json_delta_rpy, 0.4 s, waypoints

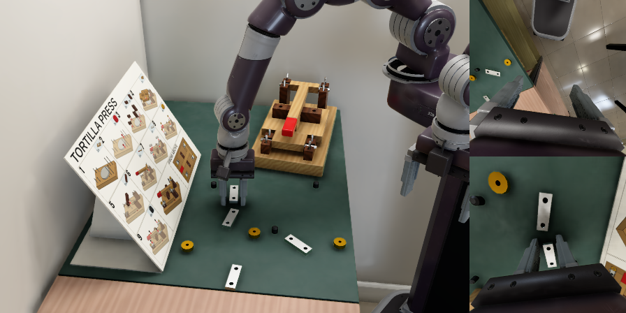R 420 -401 877, 0 0 -100, 66 -75 0, 34. L 351 14 1056, 0 0 -100, 0 100 0, 94. Base. Camera 1078 224 1602, -60 -57 -56, -68 73 -1

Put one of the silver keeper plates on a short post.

{"right": {"position": {"x": -0.1, "y": 0.9, "z": -3.9}, "rotation": {"roll": -0.1, "pitch": -0.1, "yaw": 0.0}}, "left": {"position": {"x": -0.3, "y": 0.3, "z": 0.1}, "rotation": {"roll": -0.1, "pitch": -0.1, "yaw": 0.0}}}
